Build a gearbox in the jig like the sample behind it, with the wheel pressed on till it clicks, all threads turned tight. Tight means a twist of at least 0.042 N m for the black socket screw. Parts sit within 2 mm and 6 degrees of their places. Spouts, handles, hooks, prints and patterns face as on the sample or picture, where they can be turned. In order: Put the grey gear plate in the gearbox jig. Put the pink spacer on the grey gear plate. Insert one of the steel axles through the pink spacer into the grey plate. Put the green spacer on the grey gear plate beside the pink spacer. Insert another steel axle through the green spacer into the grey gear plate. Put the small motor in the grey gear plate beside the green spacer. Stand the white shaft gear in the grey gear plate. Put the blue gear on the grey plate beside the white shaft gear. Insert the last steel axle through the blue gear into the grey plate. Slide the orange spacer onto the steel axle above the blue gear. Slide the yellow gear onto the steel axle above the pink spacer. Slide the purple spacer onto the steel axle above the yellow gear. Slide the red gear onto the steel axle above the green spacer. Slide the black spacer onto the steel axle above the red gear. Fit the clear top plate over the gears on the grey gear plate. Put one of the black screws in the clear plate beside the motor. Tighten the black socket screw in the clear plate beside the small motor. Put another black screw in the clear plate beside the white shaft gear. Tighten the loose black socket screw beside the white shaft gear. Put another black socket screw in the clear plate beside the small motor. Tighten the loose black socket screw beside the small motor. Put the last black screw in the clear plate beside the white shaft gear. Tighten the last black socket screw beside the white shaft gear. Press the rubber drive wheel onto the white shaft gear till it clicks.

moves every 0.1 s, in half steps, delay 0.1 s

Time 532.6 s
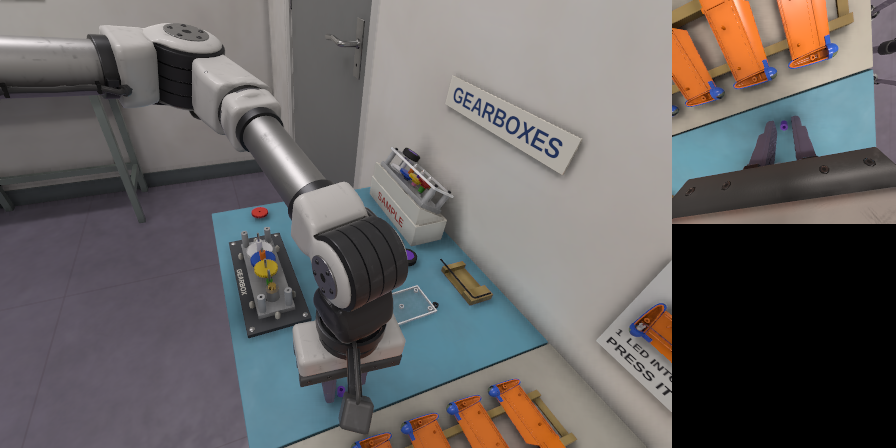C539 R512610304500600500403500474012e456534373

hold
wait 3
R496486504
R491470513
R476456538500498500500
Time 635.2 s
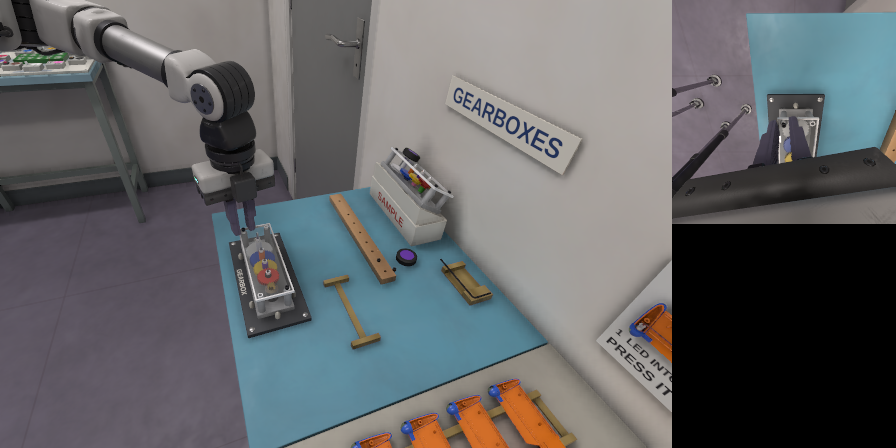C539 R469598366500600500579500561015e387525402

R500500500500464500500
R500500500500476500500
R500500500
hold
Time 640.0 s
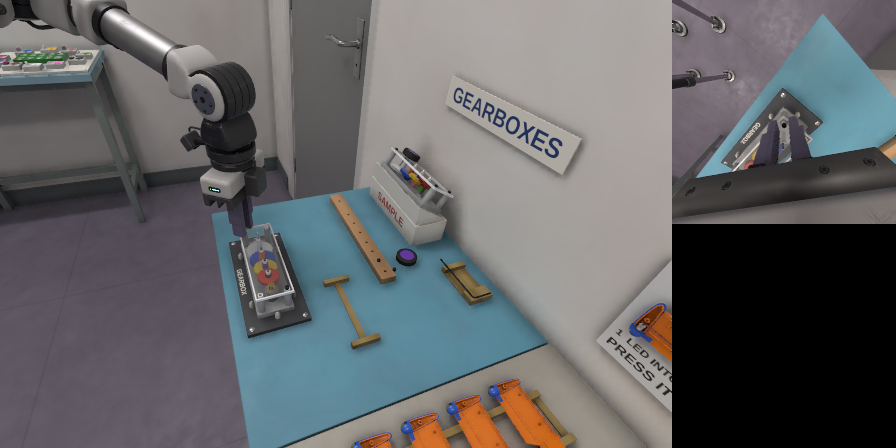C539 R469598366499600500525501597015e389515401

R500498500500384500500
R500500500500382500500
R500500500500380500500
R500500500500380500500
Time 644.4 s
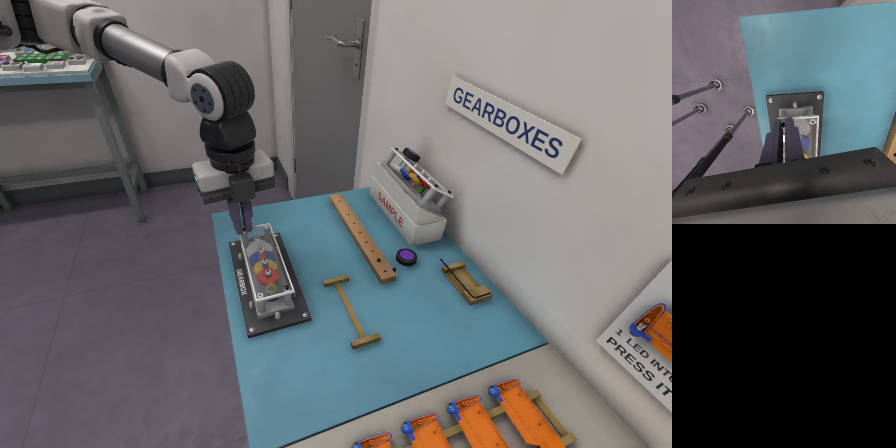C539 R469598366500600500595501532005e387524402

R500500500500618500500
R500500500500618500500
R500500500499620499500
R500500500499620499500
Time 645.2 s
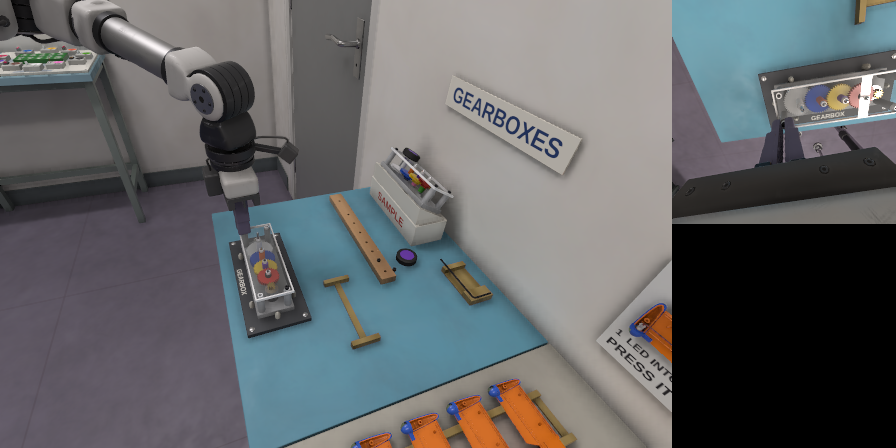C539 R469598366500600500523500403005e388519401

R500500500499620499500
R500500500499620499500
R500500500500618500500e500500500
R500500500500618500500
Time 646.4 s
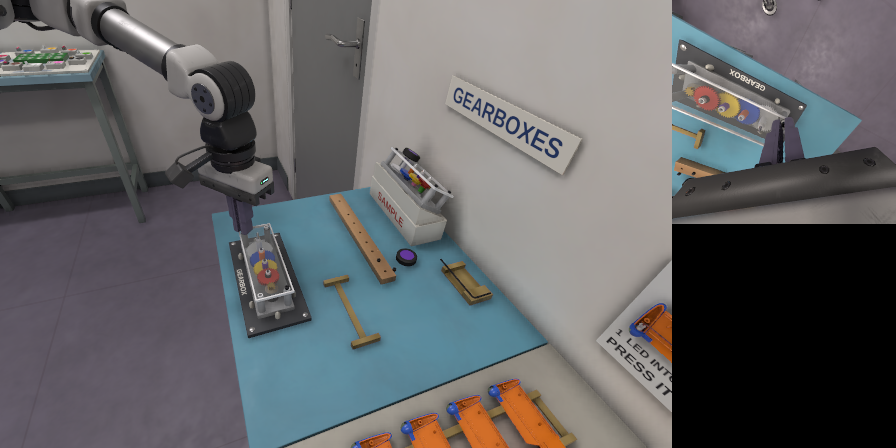C539 R469598366500600500423500564005e389515401

R500502500500618500500
R500502500500620500500
R500500500500620497500
R500502500499610499510
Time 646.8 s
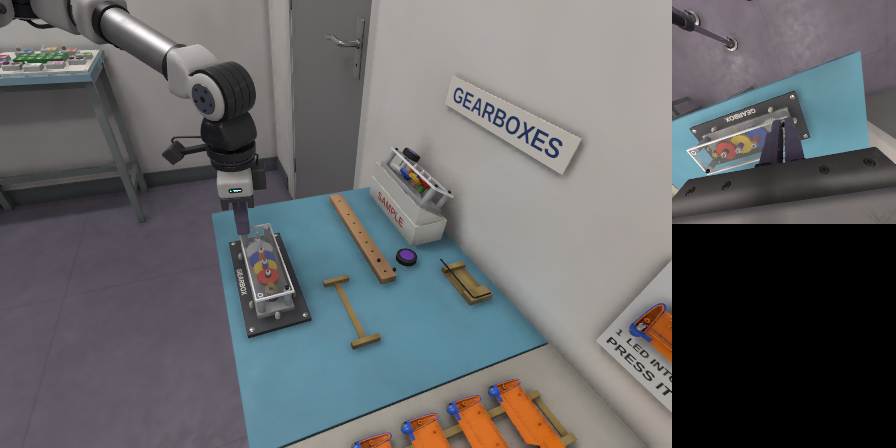C539 R469598366499600500496500600005e389514401

R500502500500572500500
R500502500500530500500
hold
R500502500
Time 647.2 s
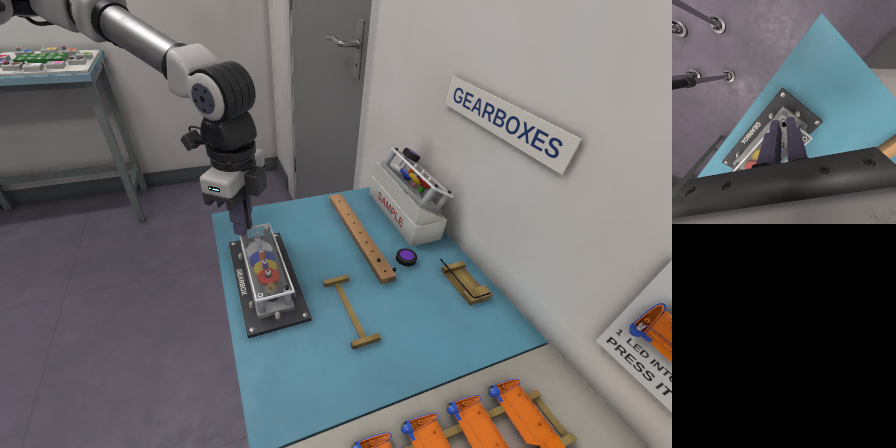C539 R469598366500600499528501596015e390514401

hold
hold
hold
R500498500500454500500
R499498501500408500500e494508500
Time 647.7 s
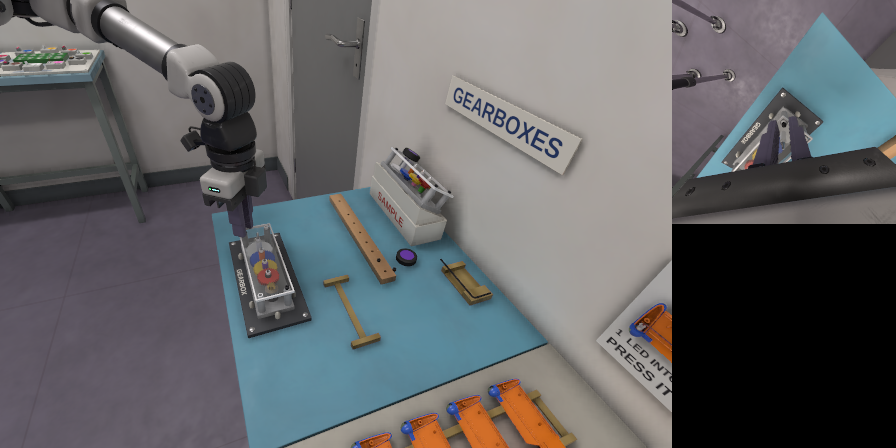C539 R469598366500600499518501598015e390514401

R499498501500384500500
R500500500500382500500
R501500499499380501500
R501502499499380501500
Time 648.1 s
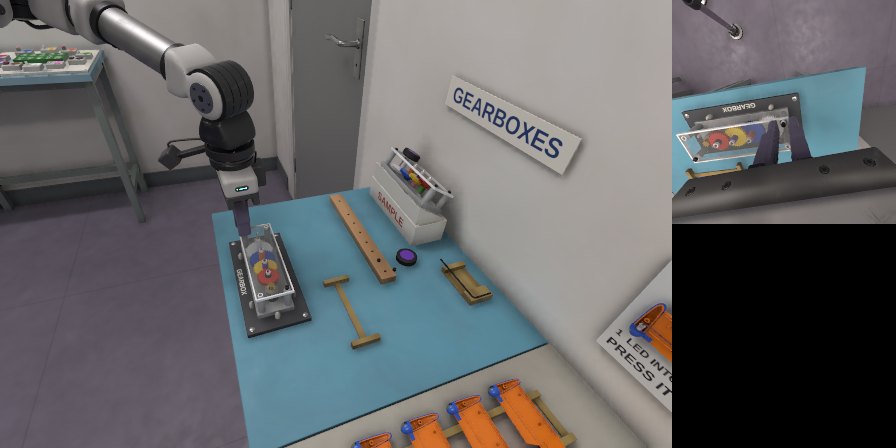C539 R469598366500600499440500580015e389515401

R500500500500382500500
R500500500501382501500
R500500500500380500500
R500500500499380501500e496512502
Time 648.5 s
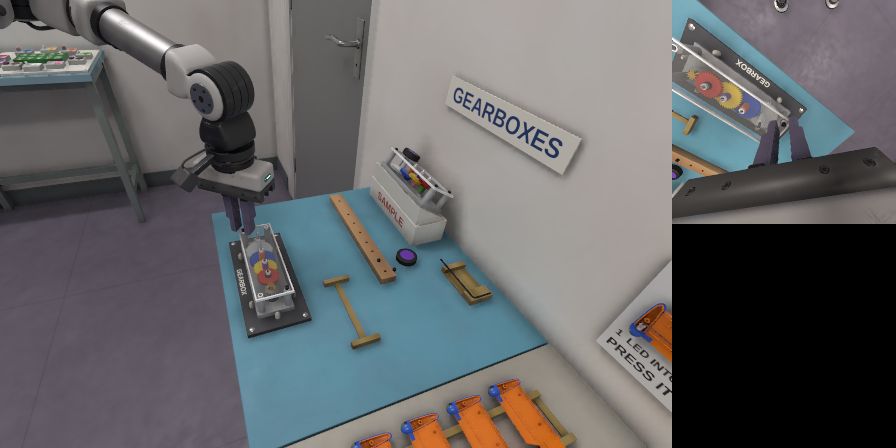C539 R469598366500600500400500509015e389515401

R499500501499382501500
R500500500500382500500
R500500500500382500500
R499500499500380500500
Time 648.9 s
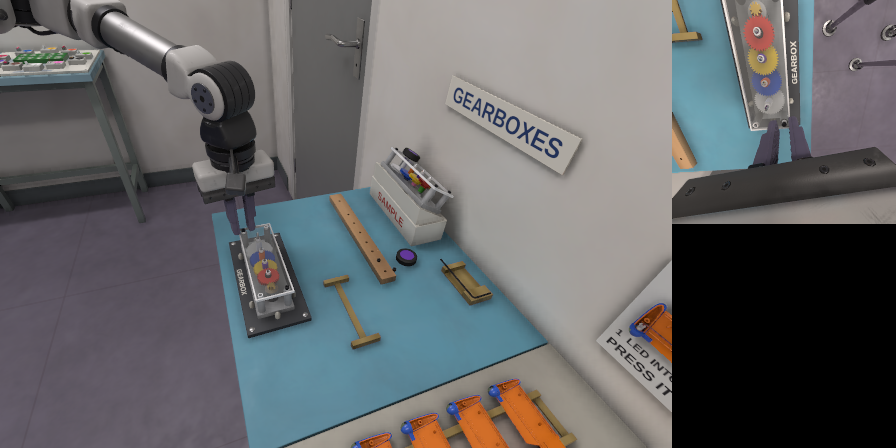C539 R469598366500600500426500433015e388517401

R500500500500380500500
R501500499500382500500
R500500500499382501500
R500500500499380501500e496514502
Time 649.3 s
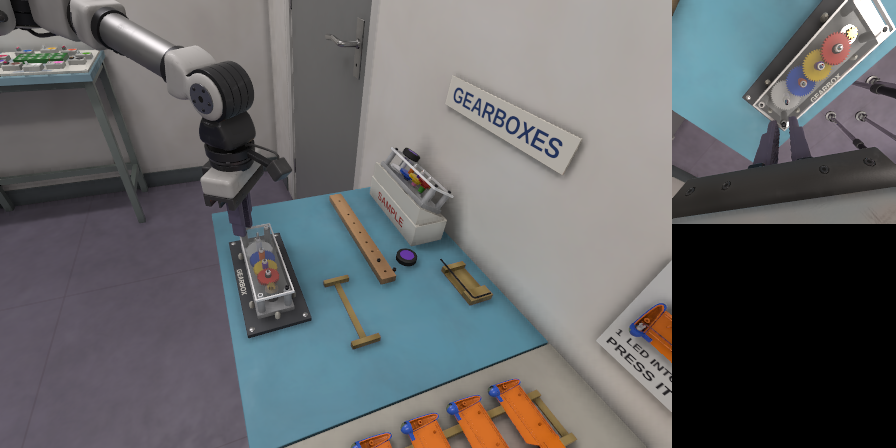C539 R469598366500600499499499400015e388518401

R500500500500380500500
R500500500501382501500
R500500500501382501500
R500500500500382500500
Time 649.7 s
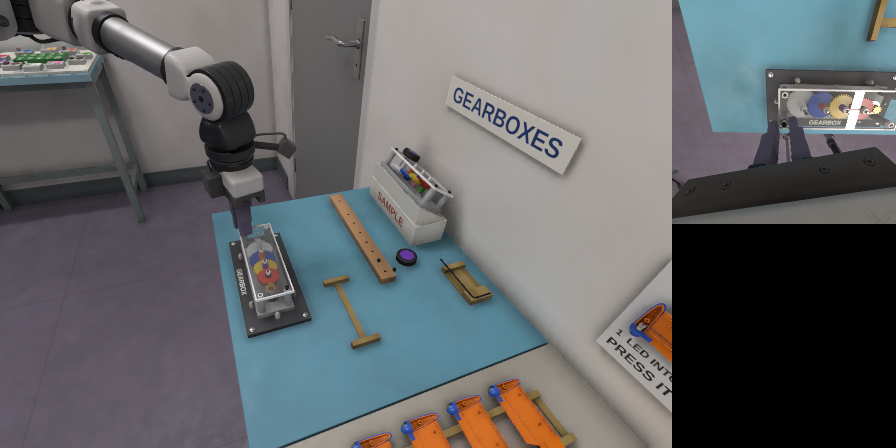C539 R469598366499600500574500432015e388520401

R500500500500380500500
R500500500500380500500
R500500500499382501500
R500500500499382501500
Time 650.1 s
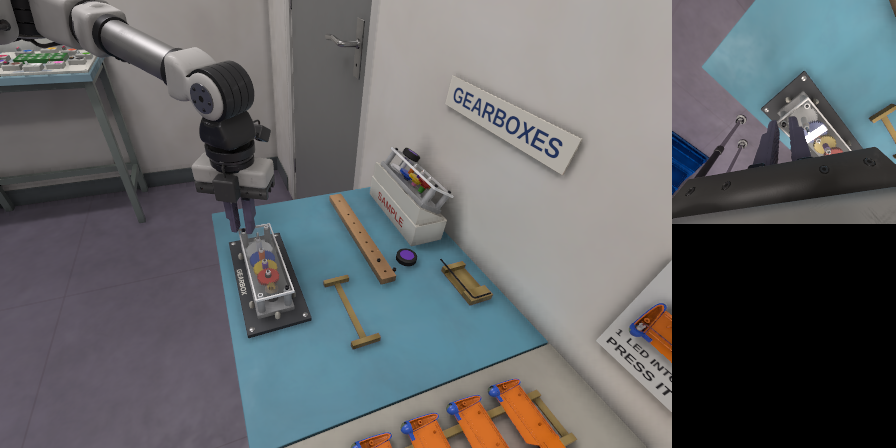C539 R469598366500600500600500509015e387522402

R500500500500380500500
R500500500500388500500
R500500500500428500500
R501500501500470500500
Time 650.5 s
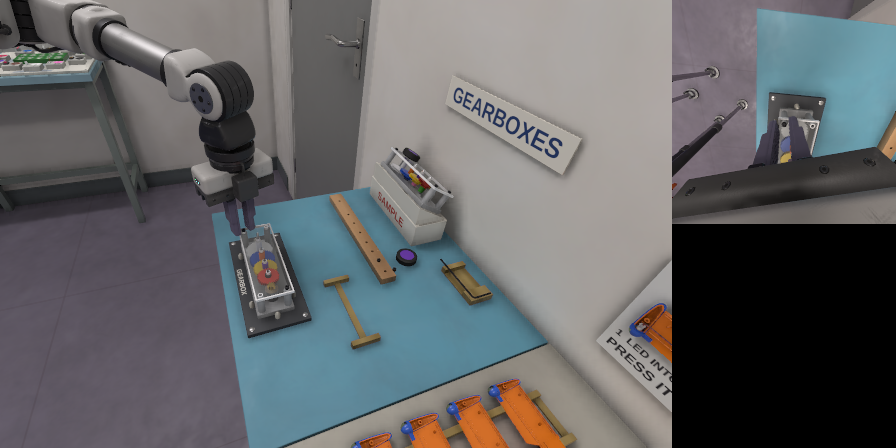C539 R469598366500600499569500572015e387524402

hold
R500500500500500500485
hold
hold
hold
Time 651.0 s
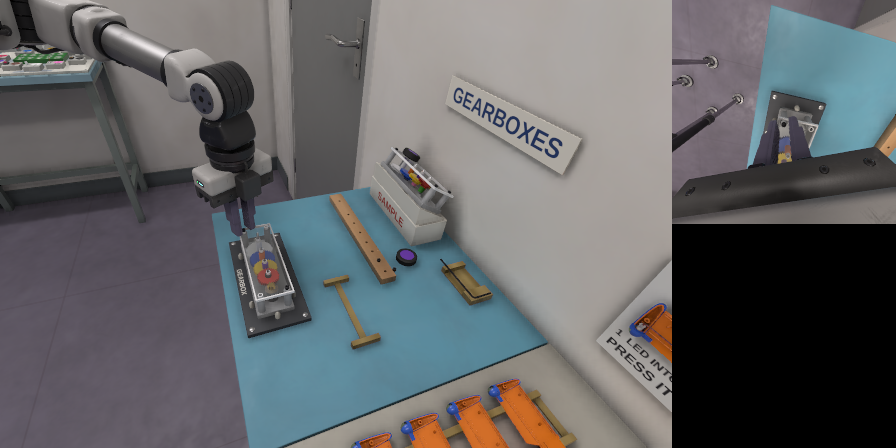C539 R469598366500600499567500574012e387524402

hold
hold
R500500500500508500500
R500500500500542500500
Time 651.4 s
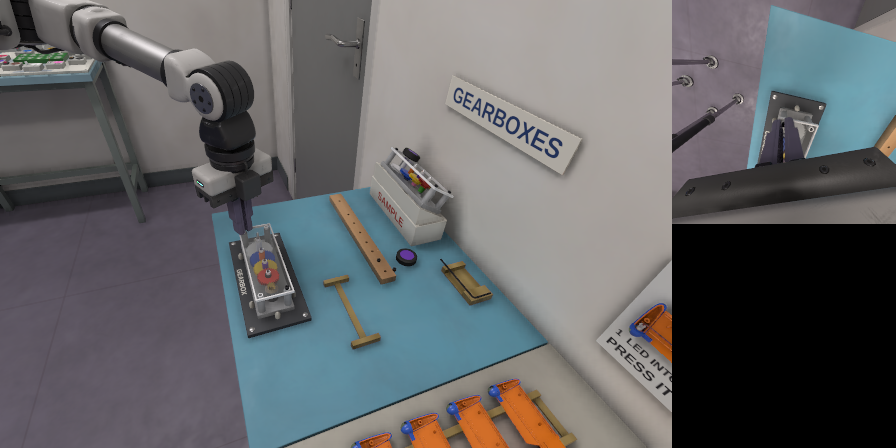C539 R469598366500600499569500573005e387524402

R500500500500580500500e503500500
R500500500500602500500
R500500500500606500500
R500500500500606500500
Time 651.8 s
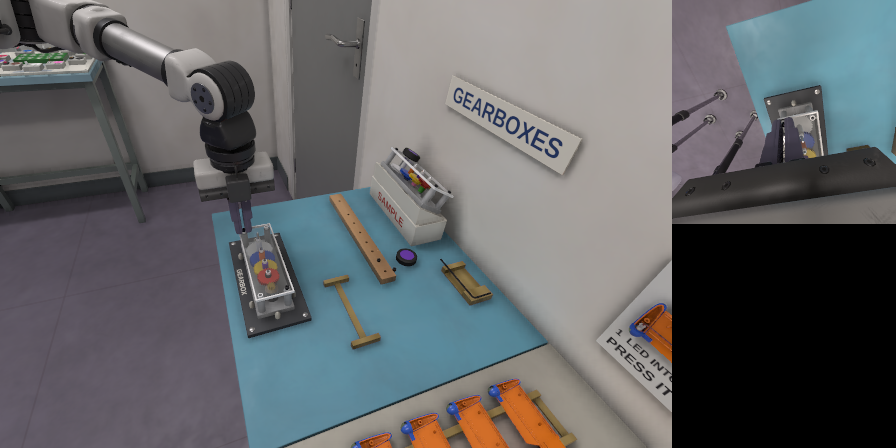C539 R469598366500600499598501518005e387523402

R500500500501606499500
R500500500501608499500
R500500500500608500500
R500500500500608500500e500498500
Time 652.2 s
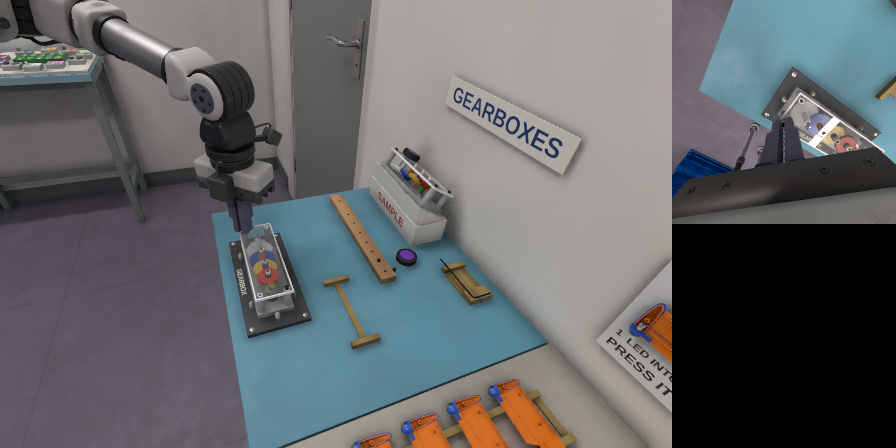C539 R469598366499600500584500446005e388520401

R500500500500606500500
R500500500499606499500
R500500500499606499500
R500500500500600497500
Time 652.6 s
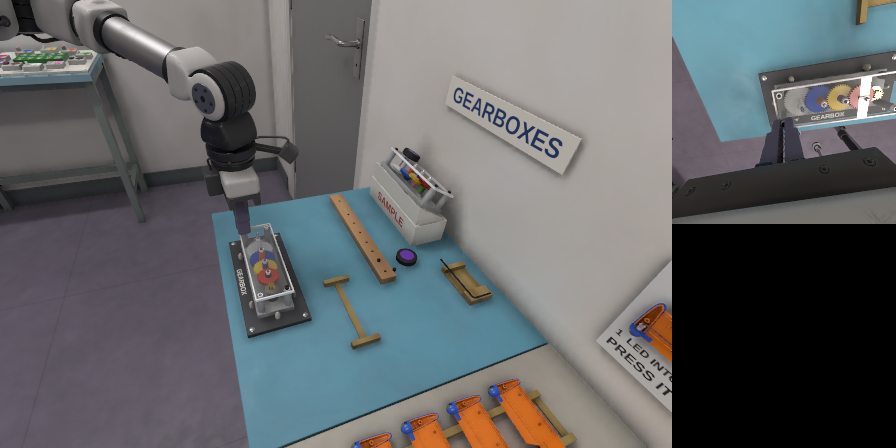C539 R469598366499600499526500403005e388519401

R500500500501592499500
R500500500500586500500
R500500500500580500500
R500500500500552500500
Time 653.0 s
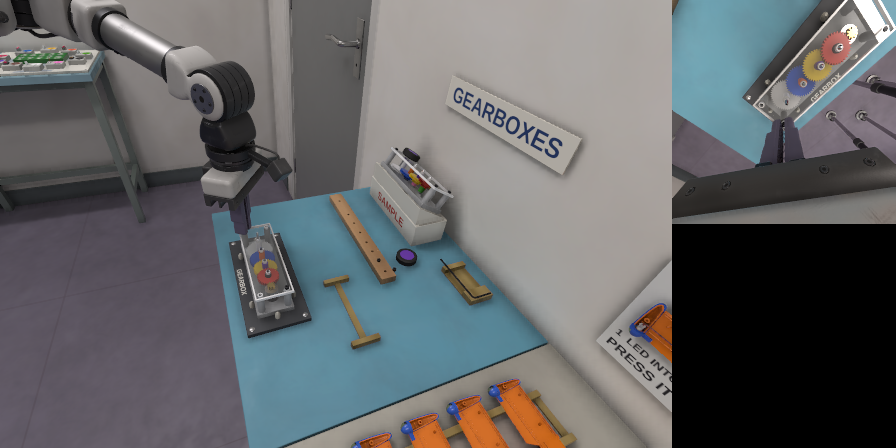C539 R469598366499600500465500406005e389518401

hold
hold
hold
R500500500500534500500
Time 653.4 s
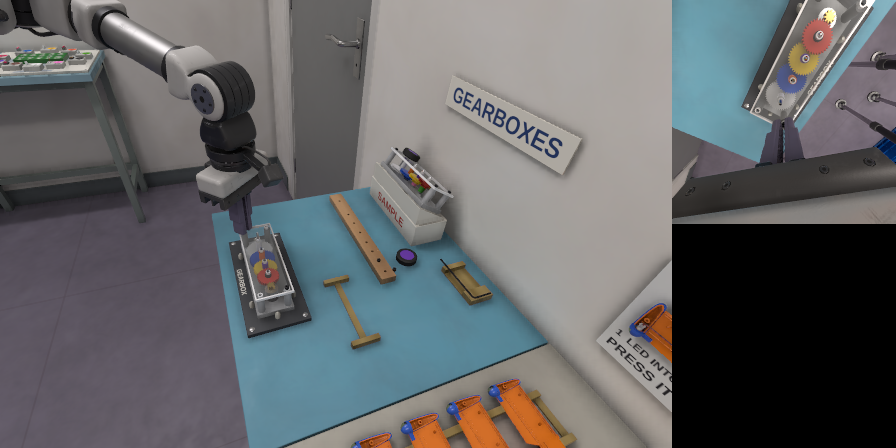C539 R469598366499600500457500410005e389517401

R500500500499566499500
R500500500499584499500
R500500500500584500500
R500500500500584500500
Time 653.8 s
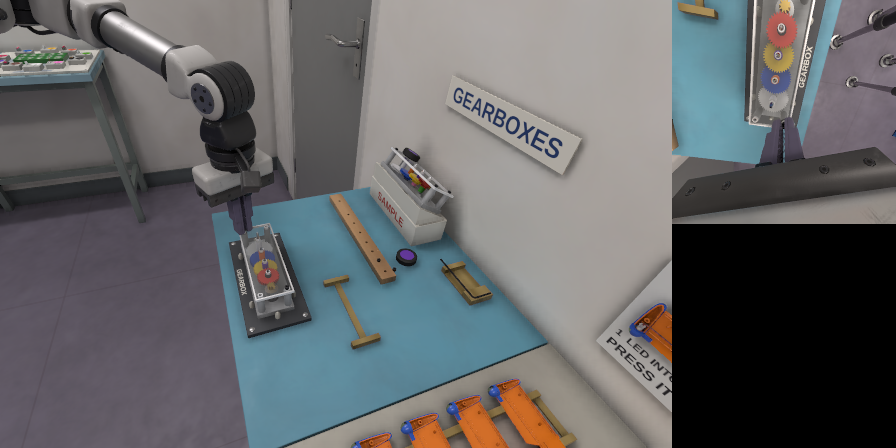C539 R469598366500600499418499443005e389516401

R500500500500580500500
R500500500500564500500
R500500500500544500500e499506501
R500500500500498500500e500500500
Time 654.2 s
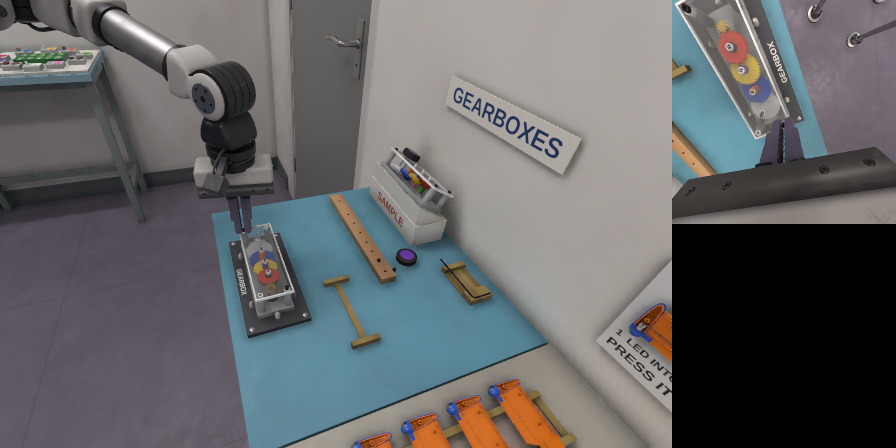C539 R469598366499600500401499484005e389516401

hold
hold
hold
hold
R500500500500510500500
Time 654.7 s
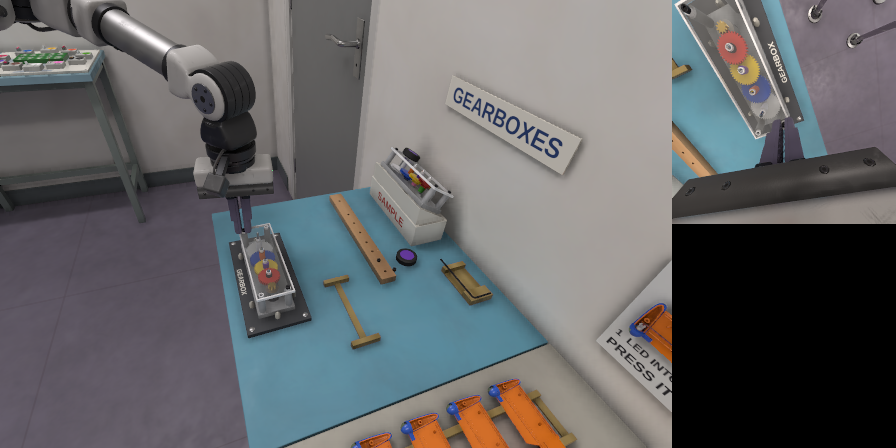C539 R469598366499600500403499478005e389516401

R500500500500520500500
R500500500500522500500
R500500500500516500500
hold
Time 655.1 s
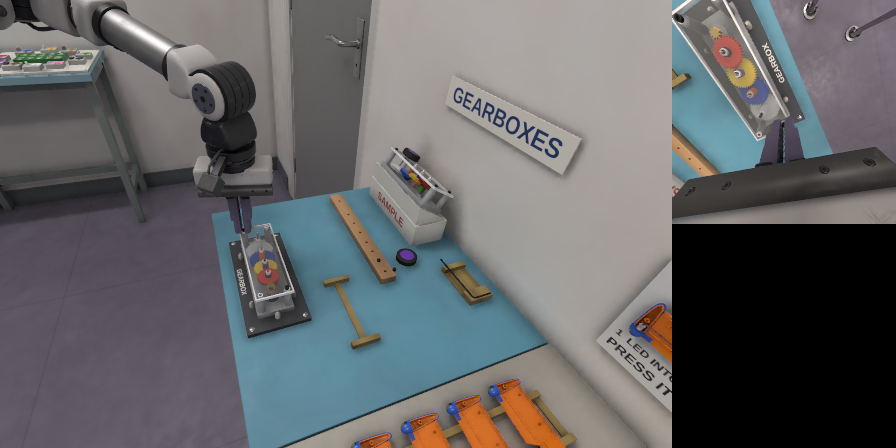C539 R469598366499600500401499489005e389515401

hold
R500500500500502500511
hold
hold
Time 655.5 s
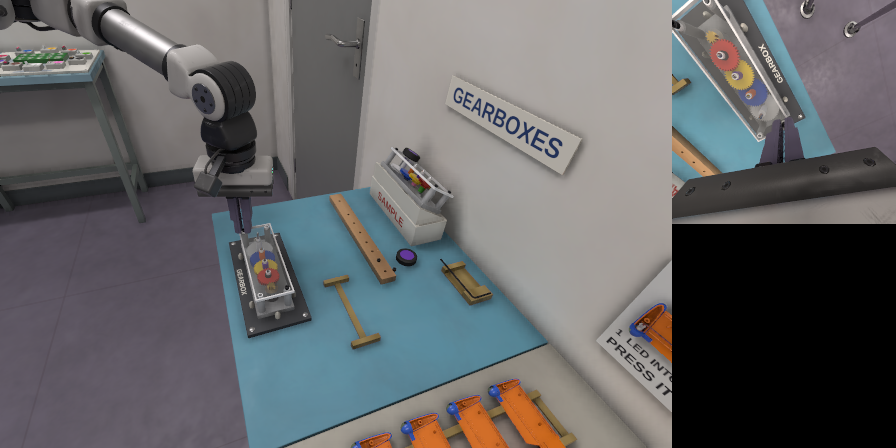C539 R469598366499600500400499491005e389515401

hold
hold
hold
R501488499
R507474498500498500504
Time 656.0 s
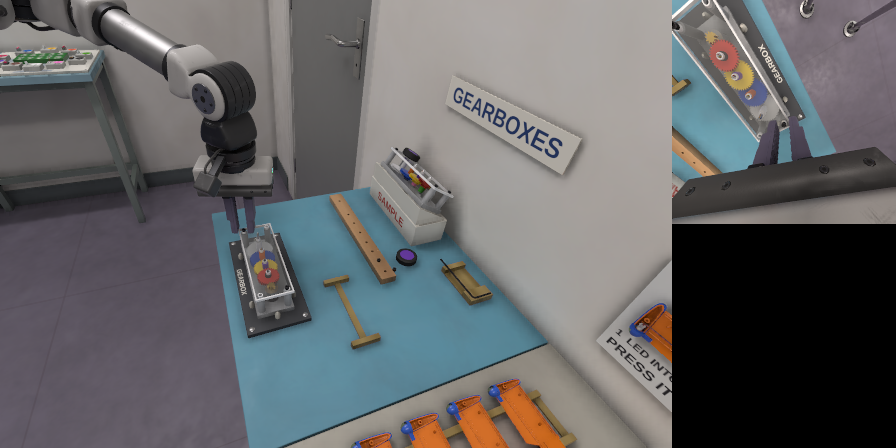C539 R469597366499600500400499491016e389515401

R527468498500490500500
R552474497500482500500
R580490493500472500500
R602504490500466500500
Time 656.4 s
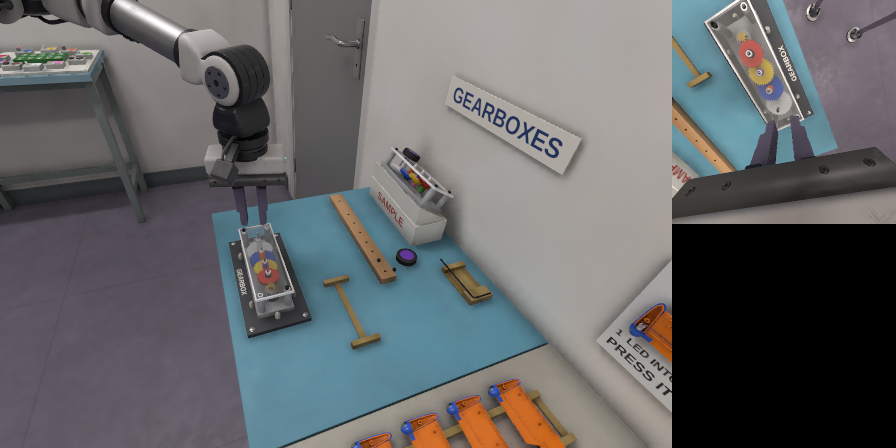C539 R479592365499600500402499480020e398513401

R611514488500462500500
R611518488500462500500
R611522488501462499500
R610524490501462499500
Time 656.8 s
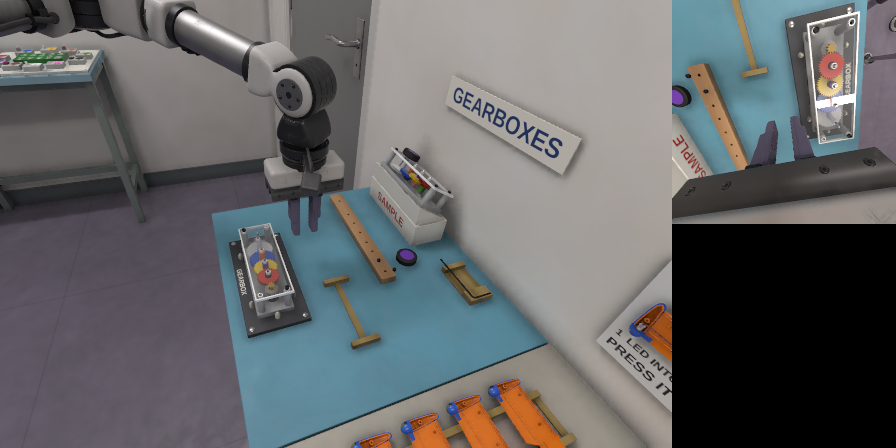C539 R502595363499600500411499455020e420517397

R610524490501464499500
R604524490501466499500
R590524491501470499500
R571524494501476499500
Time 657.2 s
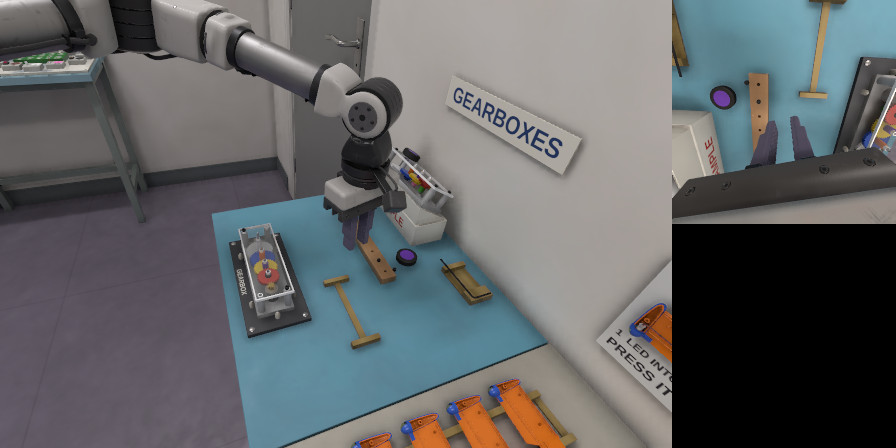C539 R522600361499600500424500435020e438522388

R547520497501484499500
R525516499500490497500
R511510500
hold
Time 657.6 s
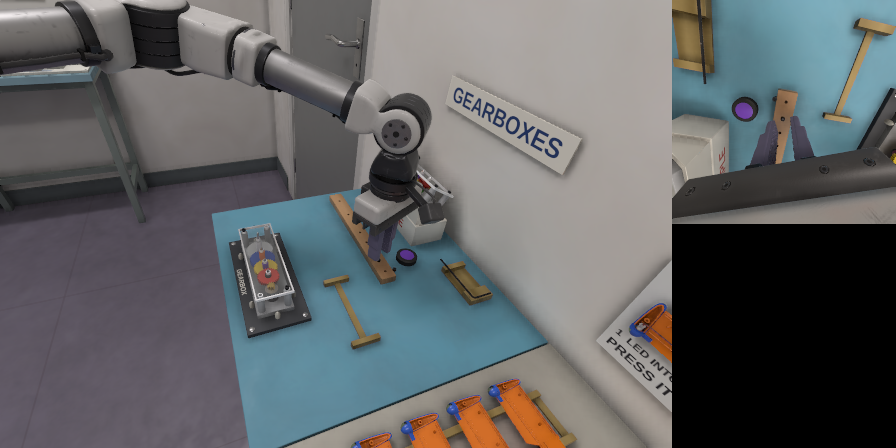C539 R529603361501600500430500429020e444525385

hold
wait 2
R500502500
R500506500
R500512500
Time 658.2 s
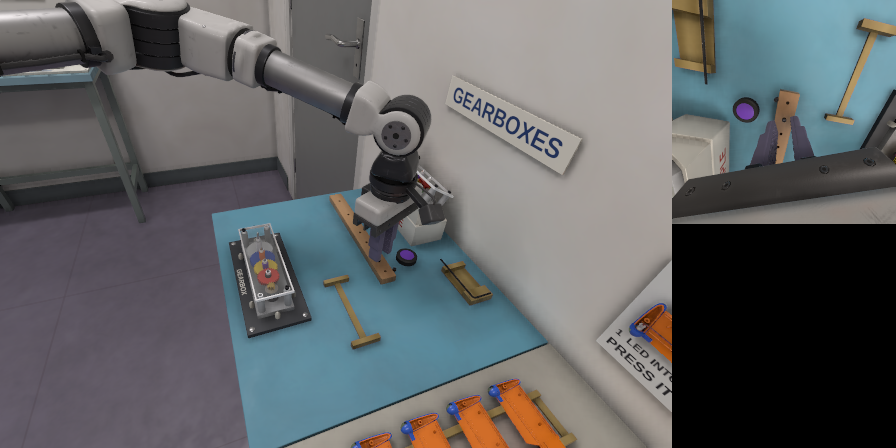C539 R529604361501600500430501429020e444525385

R500514500
R500512500
R499512499
R499510499
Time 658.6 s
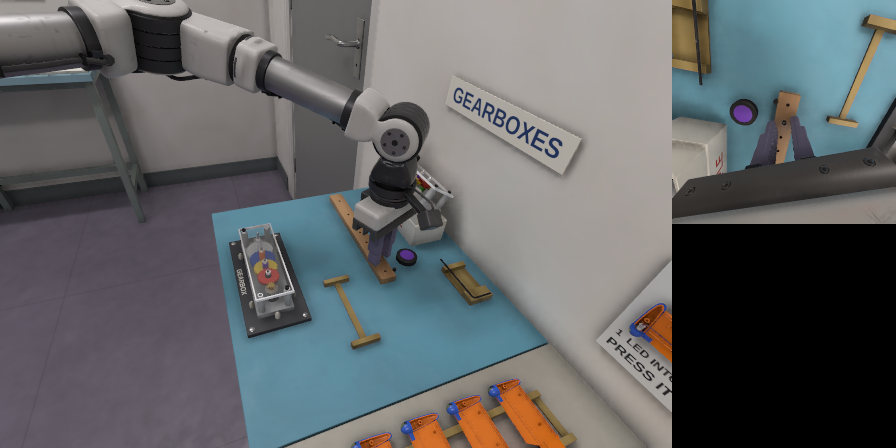C539 R529606361501600500430501429020e444527385

hold
hold
R501500501501500501481
hold
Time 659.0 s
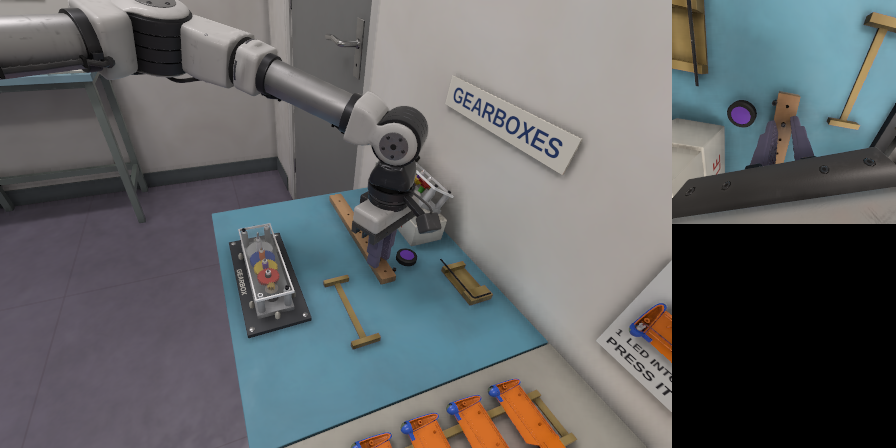C539 R529607361501600500430501429020e444527384

hold
hold
hold
hold
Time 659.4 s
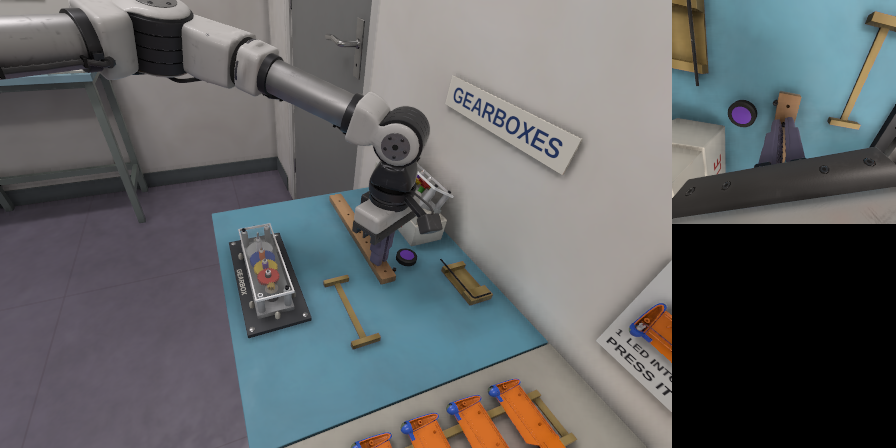C539 R529607361500600501430501429005e444527384

hold
hold
R499484499
R497470497
R487454491500494500500
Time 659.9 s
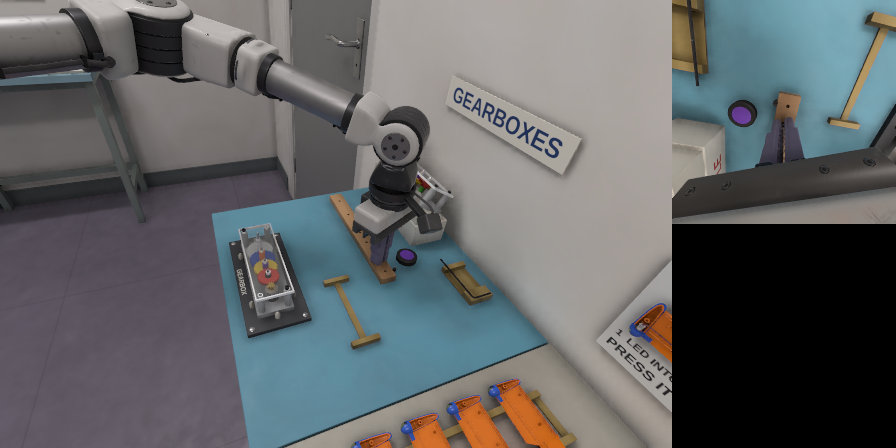C539 R529605361500600501430501429005e444525385

R471452481499486501500
R451456471499474501500
R435466462500466500500
R426478456500462500500
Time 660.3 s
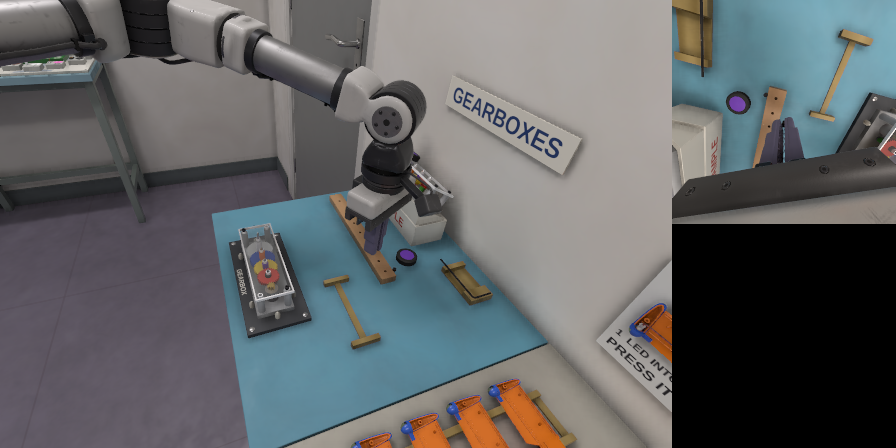C539 R522596356500600500439500421005e438519388

R426484453499462501500
R426488453499462501500
R426488453500462500500
R425488455500460500500
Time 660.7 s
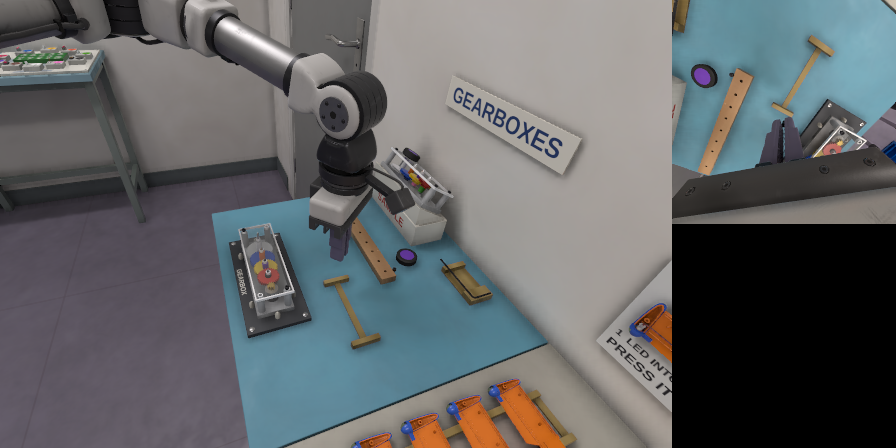C539 R507593347500600500462500407005e430514392

R425488455499460501500
R426490453499462501500e471490511
R430494455499464501500
R439502463499468501500
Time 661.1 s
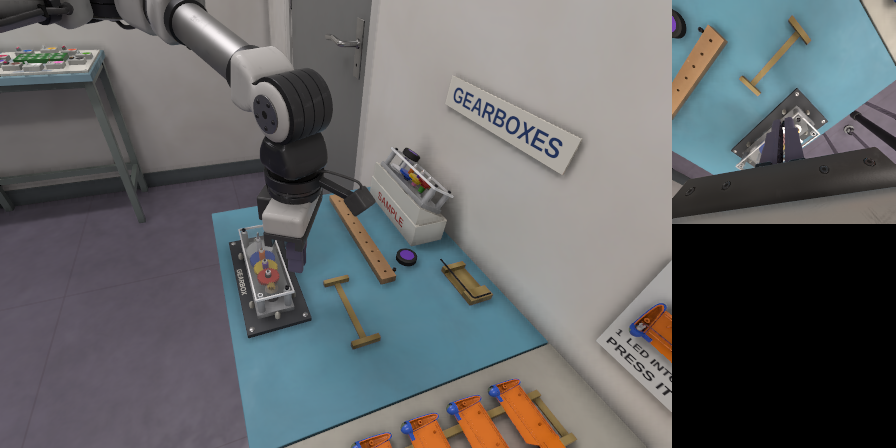C539 R492591337500600500489500401005e424512395

R451508471500474500500
R468516481500484500500
R485518489500492500500
R494512495
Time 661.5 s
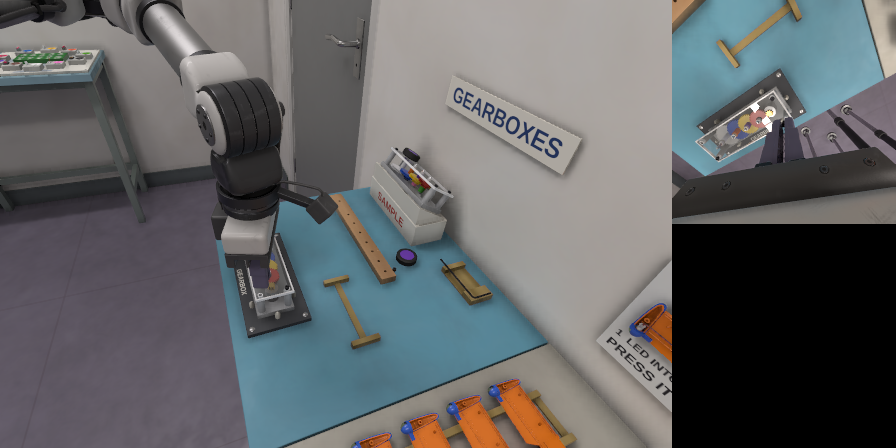C539 R483593332500600500505500400005e422512395

hold
R500500500
hold
hold
R501502501
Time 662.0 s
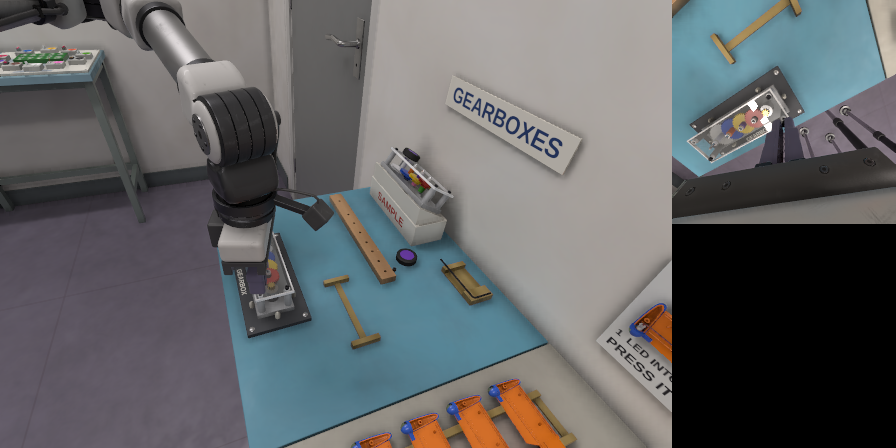C539 R482594331500600500505500400005e422512395

R501502501500498500500
R501504501
R501508501
R500512500
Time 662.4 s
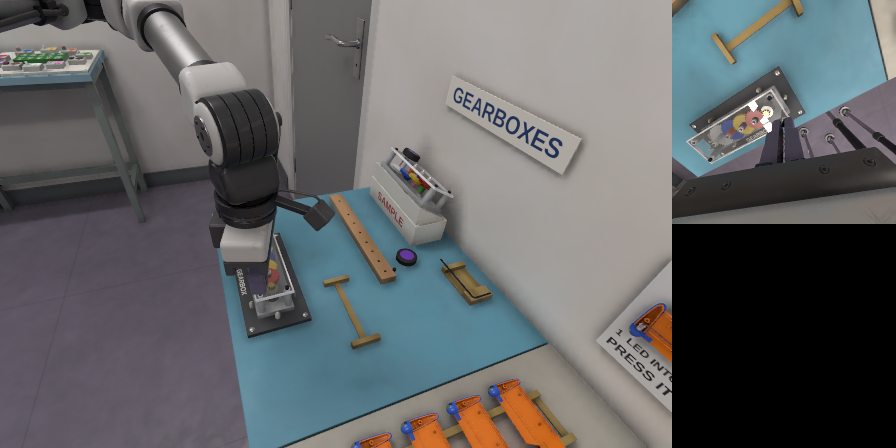C539 R483595332500600500506500400005e422513395

R500512500
R499508499
R500500500
hold
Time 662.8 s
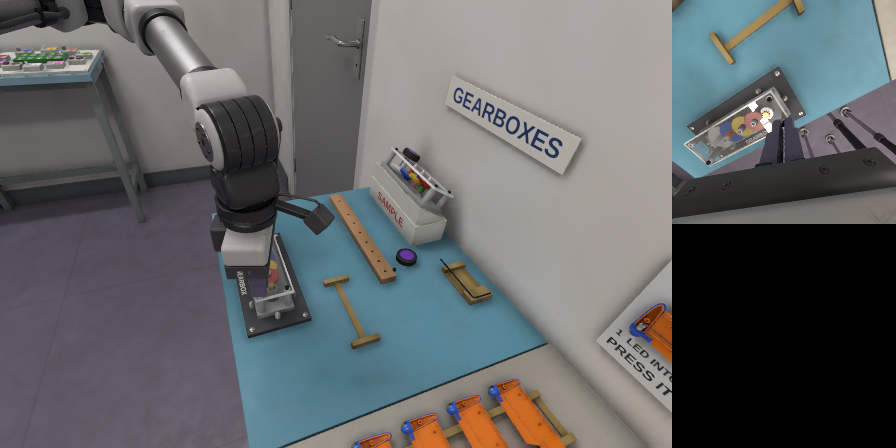C539 R483596332500600500506500400005e423513395

R501500501
hold
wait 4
R501498499
R499496499
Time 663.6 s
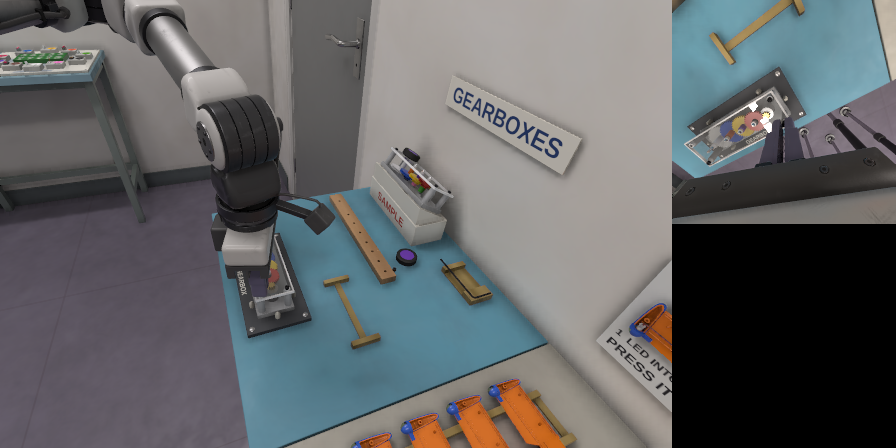C539 R483596332500600500506500400005e423513395

R499498499
R499504499
R499510499
R500514500
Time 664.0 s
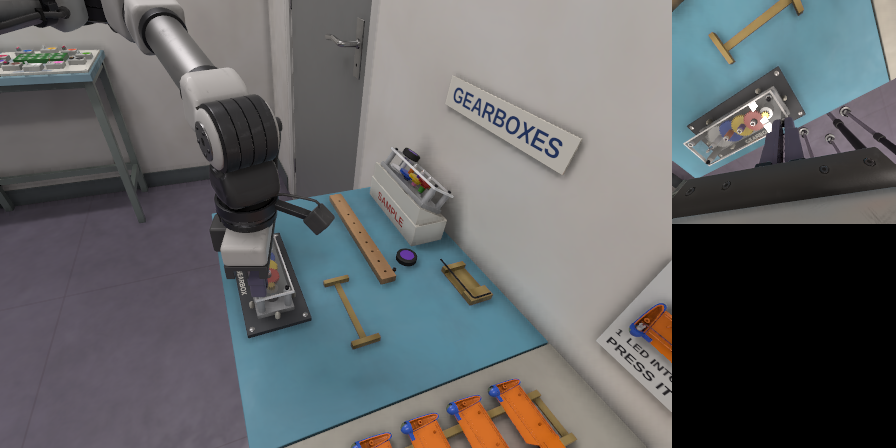C539 R483596332500600500506500400005e423513395

R500510500
hold
R500500500
hold
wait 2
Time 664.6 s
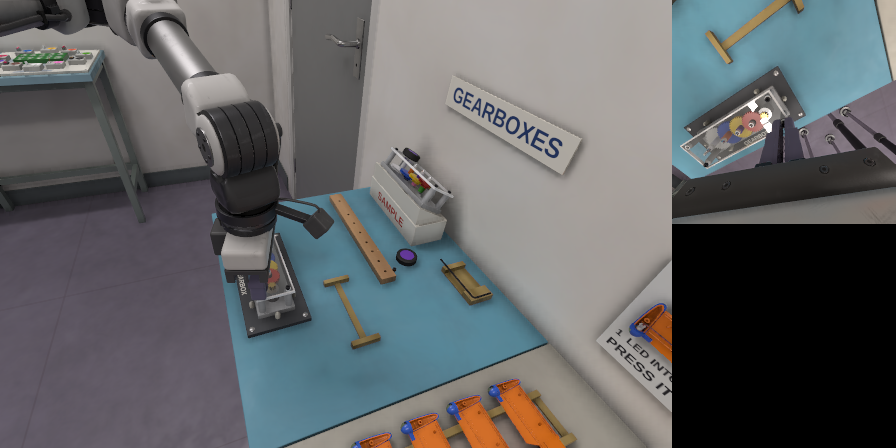C539 R482597331500600500506500400005e423514395

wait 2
R501500501500544500500
R501500501500588500500
R500500500500610500500
R500500500500610500500
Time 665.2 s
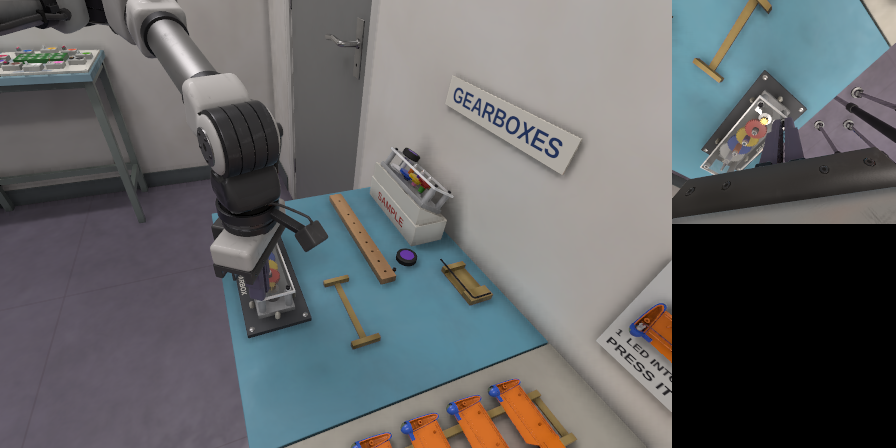C539 R483597332500600500459500409005e423513395

R500500500500610500500
R500500500500610500500
R500500500500612500500
R500500500500612500500
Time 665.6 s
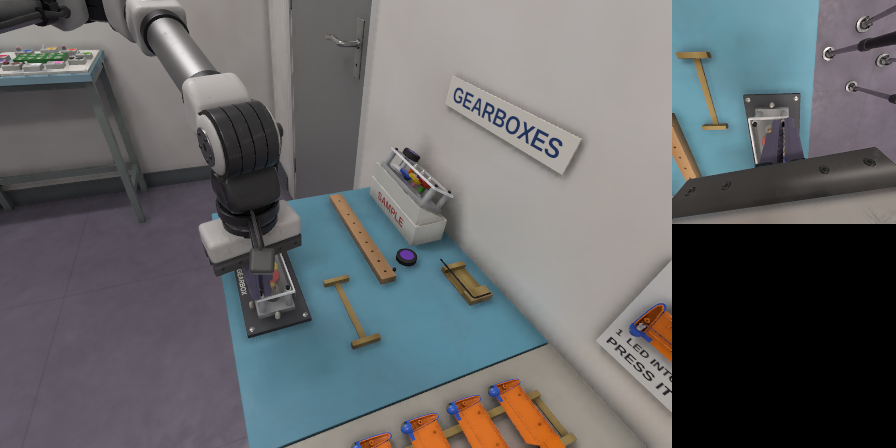C539 R483597332500600500407500463005e423512395

R500500500500612500500
R500500500500612500500
R500500500500610500500
R500500500500610500500e500504500
